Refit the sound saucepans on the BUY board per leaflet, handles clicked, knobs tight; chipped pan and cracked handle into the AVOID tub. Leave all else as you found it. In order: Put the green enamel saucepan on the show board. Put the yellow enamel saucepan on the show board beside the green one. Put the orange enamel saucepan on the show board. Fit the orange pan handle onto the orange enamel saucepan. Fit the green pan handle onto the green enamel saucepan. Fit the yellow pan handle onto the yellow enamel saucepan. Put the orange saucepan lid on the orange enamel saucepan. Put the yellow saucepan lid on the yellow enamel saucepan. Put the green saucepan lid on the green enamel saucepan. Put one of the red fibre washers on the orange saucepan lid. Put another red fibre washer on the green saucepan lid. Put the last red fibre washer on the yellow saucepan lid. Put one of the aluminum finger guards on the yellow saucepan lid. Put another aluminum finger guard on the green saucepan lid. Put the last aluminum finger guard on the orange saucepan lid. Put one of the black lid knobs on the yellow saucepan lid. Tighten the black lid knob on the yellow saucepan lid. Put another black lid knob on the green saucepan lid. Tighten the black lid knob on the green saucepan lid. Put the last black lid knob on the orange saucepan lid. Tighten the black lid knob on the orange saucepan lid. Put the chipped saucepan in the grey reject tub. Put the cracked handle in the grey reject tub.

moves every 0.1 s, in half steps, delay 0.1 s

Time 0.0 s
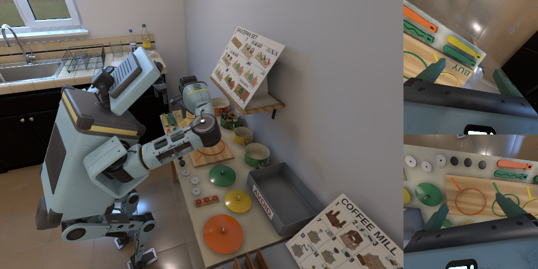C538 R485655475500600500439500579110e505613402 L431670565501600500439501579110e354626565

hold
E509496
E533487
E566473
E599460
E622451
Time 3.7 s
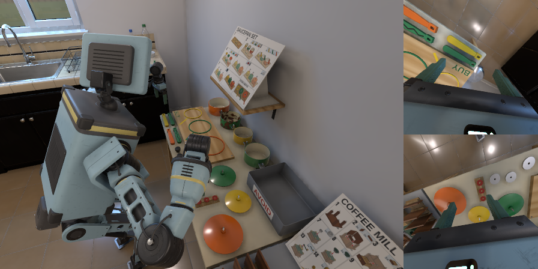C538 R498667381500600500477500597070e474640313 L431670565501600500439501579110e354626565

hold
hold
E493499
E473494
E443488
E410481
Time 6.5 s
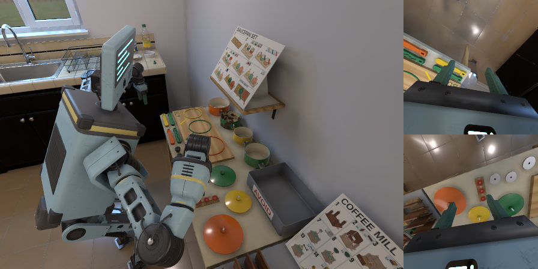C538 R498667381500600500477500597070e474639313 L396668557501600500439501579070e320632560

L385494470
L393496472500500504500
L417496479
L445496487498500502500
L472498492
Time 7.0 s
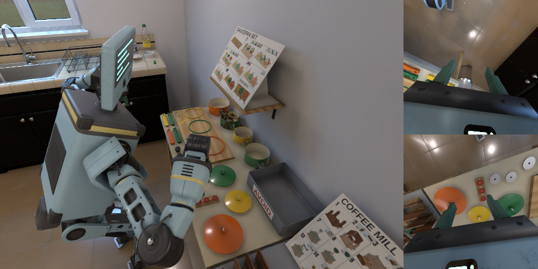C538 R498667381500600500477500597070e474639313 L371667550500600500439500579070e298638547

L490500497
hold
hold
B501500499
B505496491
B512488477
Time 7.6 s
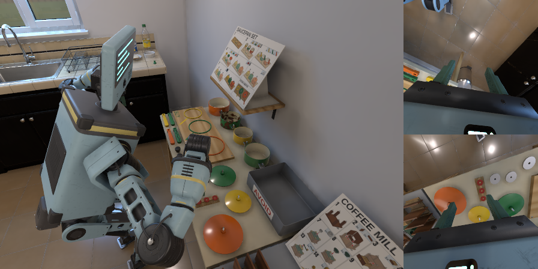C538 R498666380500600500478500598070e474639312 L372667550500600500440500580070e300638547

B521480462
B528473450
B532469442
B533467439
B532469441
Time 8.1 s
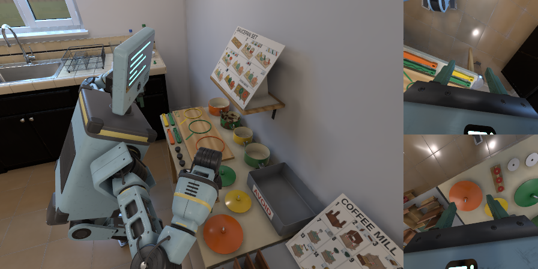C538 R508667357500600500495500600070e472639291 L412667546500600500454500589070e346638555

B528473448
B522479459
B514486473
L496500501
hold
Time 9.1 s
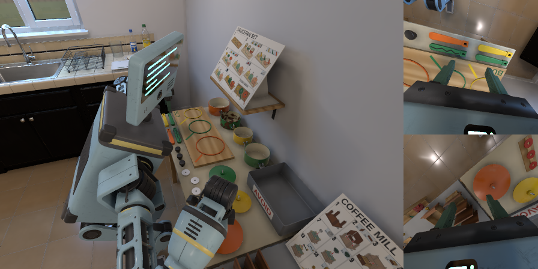C538 R513667334500600500510500599070e469639277 L447667536500600500468500595070e377638556

hold
R500506500 L500506500
R502518499 L502518499
R500528500 L500528500
hold
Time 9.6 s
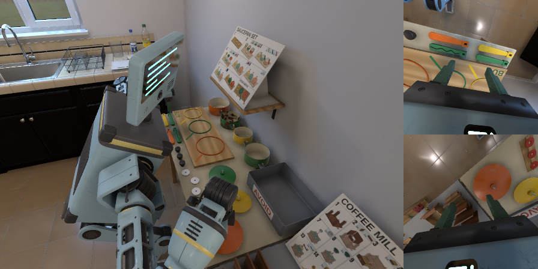C538 R513669334500600500510500599070e468640277 L448670536500600500468500595070e376639555

hold
hold
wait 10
E504502
E521509
E550521
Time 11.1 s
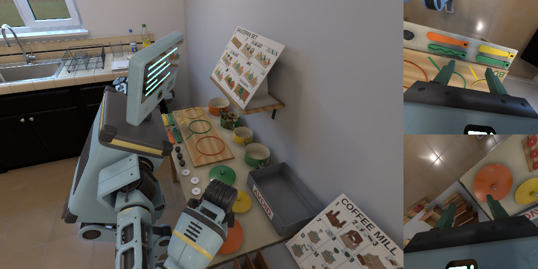C538 R513671334500600500510500599070e467640277 L447671536500600500468500595070e376639555

E584534
E613546
E634555
E642558
E637556
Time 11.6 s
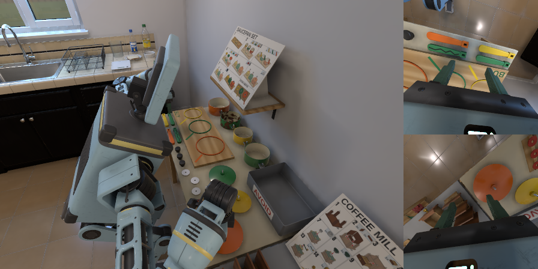C538 R513671334500600500510500599070e467640277 L447671536500600500468500595070e376639555

E620549
E592538
E556523
hold
hold
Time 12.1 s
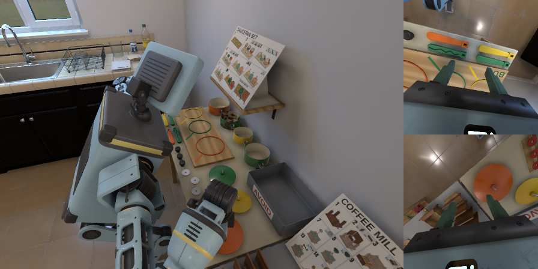C538 R513671334500600500510500599070e467640277 L447671536500600500468500595070e376639555

hold
hold
hold
hold
L520504484500508497490
L545508466502520493500
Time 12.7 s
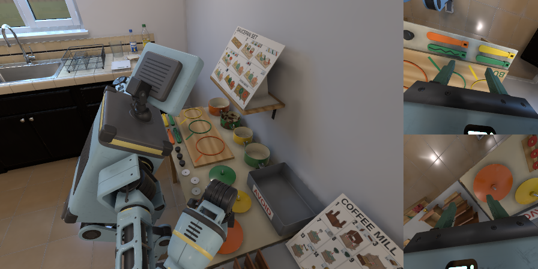C538 R513671334500600500510500599070e467640277 L449671534501600500471500596062e378638556

L573512449505530490500
L592516434508538488500
L600518426509542486500
L602518422509542486500
L603518423509542486500e633484502
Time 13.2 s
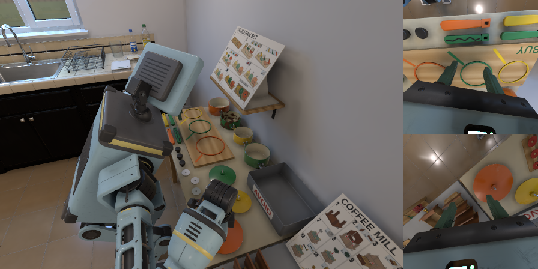C538 R513671334500600500510500599070e467640277 L476676514514599505509494599060e407634561

L603518423509542486500e632484489
L603516423512542486500e628486476
L602516425515542486500
L603516426515542486500
L605516425516542488500
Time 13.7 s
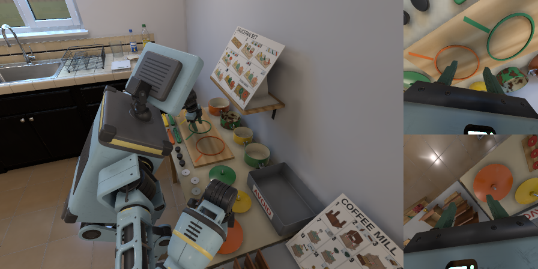C538 R513671334500600500510500599070e467640277 L501680495526596509542480589060e442631553

L605516425517542489500e610496436
L603516423519542488500
L605514425519540488500
L603516426520540489500
L603516426522540488500e577502415
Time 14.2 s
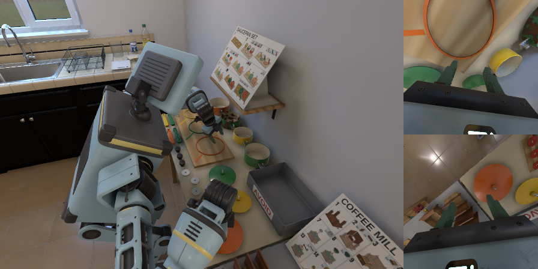C538 R513671334500600500510500599070e467640277 L532685472541590513571460558060e469632534

L603516426523538490500e568496412
L602514427523536490500
L597516434523534490500
L577524459516524494500
L553524484510512496500
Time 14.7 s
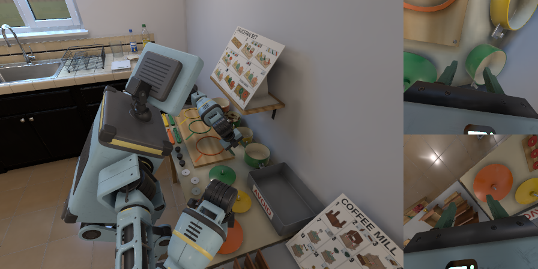C538 R513671334500600500510500599070e467640277 L556691456551585516580447528060e485634511

L527516500
hold
L503500503
L501500501
hold
hold
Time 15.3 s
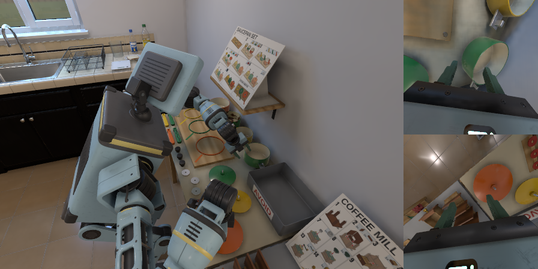C538 R513671334500600500510500599070e467640277 L558692456552584517580446526060e486635508

hold
Le498530504
Le498554504
L500502500e496558504
Le496552501
Le494554497
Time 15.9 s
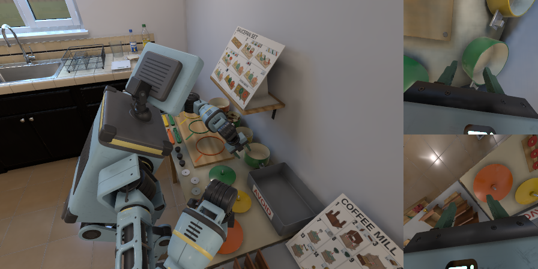C538 R513671334500600500510500599070e467640277 L558692456552584517580446526060e485647509

L500500500e494544497
Le497524497
hold
hold
L504506499495500510484
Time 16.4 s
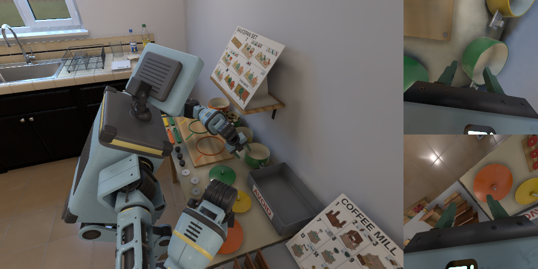C538 R513671334500600500510500599070e467640277 L558692456552584517580446526060e484653508

L513512499492500521500
L517522501489500535500
L517530501486502546486
L510540499484500548500
L500544497486500543500
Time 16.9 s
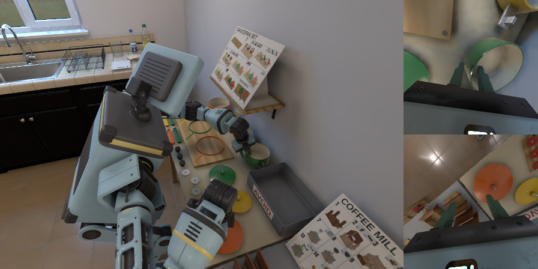C538 R513671334500600500510500599070e467640277 L562699456520598507593479530030e488652497

L494540497487500534500
L494530500492500524470
L497516500497500514500
hold
hold
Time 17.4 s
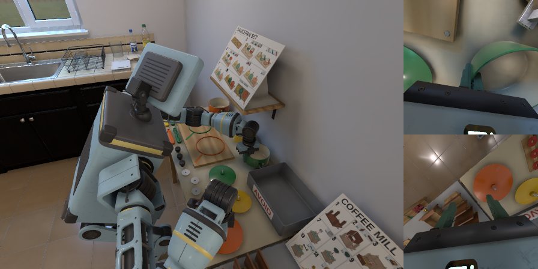C538 R513671334500600500510500599070e467640277 L561706455500600500595500531003e490652486

hold
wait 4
L499498501
hold
hold
L489492502503502492500
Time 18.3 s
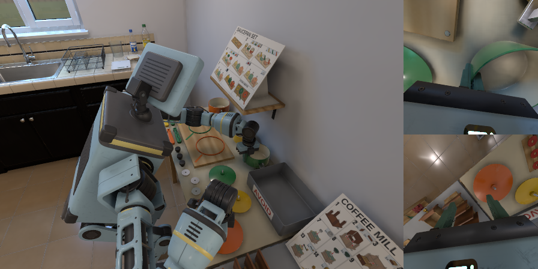C538 R513671334500600500510500599070e467640277 L561706455500600500595500530003e490652486

L476484503506504483500
L467476506507506475500
L463472507508508471500e474504587
L459466508511508468500
L456464514510510466500
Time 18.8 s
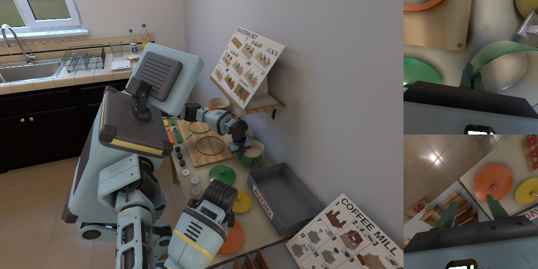C538 R513671334500600500510500599070e467640277 L552702457520598507595478525003e484655506

L444466528508514468500
L435470544507516472500
L433474560502516482500
L434480573499516493500
L439484584497516497500
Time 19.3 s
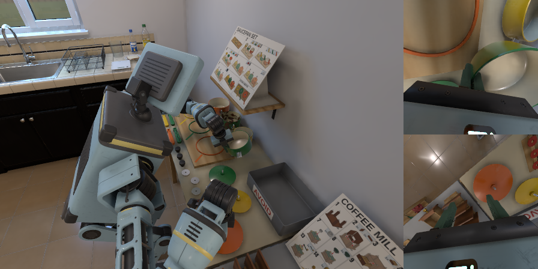C538 R513671334500600500510500599070e467640277 L532696473538592505592462508003e470656531

L442486587496516496500e410490589
L444486587495514494500e402486583
L443486586496514496500e398486573
L440488588503516503500e404482559
L437492588507518510500e412478546
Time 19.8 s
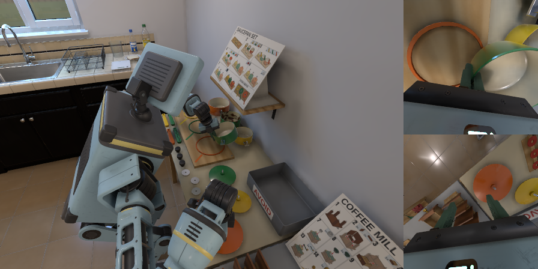C538 R513671334500600500510500599070e467640277 L518695495536593497593464496003e444653551

L436492587509518513500e418474538
L433492587511516515500e424472530
L433492587511516515500e423476525
L433492587509518516500e421480521
L430494587505516517500e426478514
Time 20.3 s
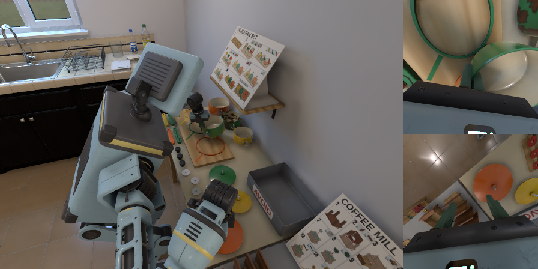C538 R513671334500600500510500599070e467640277 L499696519518598501596483477003e424647559

L430494584501512518500e426480511
L431494578499508517500e430482507
L438496568498508515500e436486505
L461500547498504510500e463492501
L482504525498500504500e479496501
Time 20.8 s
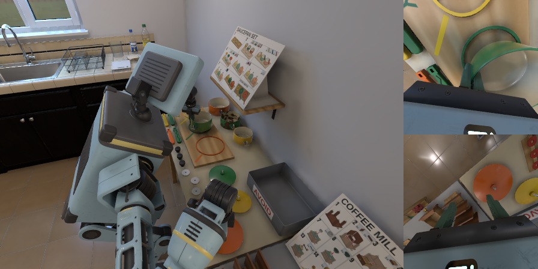C538 R513671334500600500510500599070e467640277 L482697538500600501595501468003e409644561

L495502510e492496500
hold
hold
L501492499497500494500
hold
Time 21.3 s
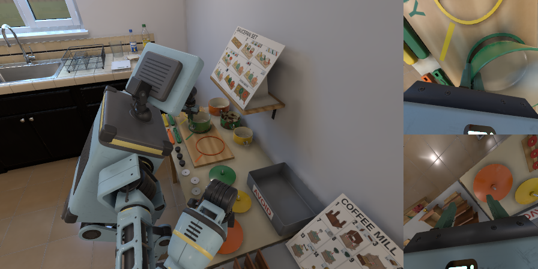C538 R513671334500600500510500599070e467640277 L481698540498600500595502468003e408643561

L501494499497500494500
hold
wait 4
L502494496
hold
hold
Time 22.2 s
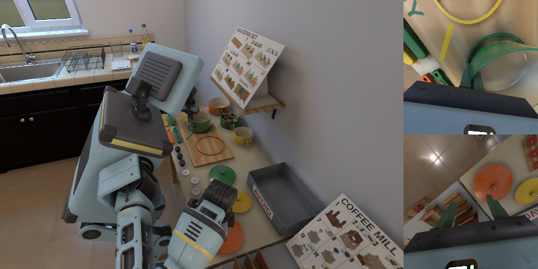C538 R513671334500600500510500599070e467640277 L481698539499600500595501468003e408643561

L501494501499500493500
L500502506499504493500
L498510510500506494500
L500516508
L501516501
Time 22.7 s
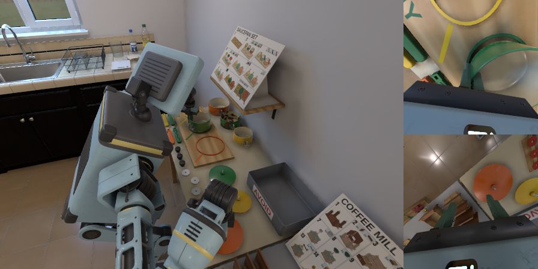C538 R513671334500600500510500599070e467640277 L481701541500600501594500466003e407644561

hold
L499504499
hold
hold
L500494500499500496500
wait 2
